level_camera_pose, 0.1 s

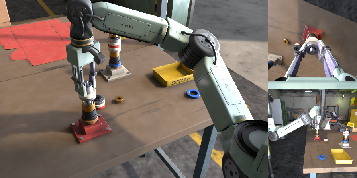R -137 498 707, 0 100 0, -67 0 -74, 34. Camera 687, 1 58 81, 100 -2 0
R466624427500600500433500426034

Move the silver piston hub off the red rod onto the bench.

R466613426500600500433500426026
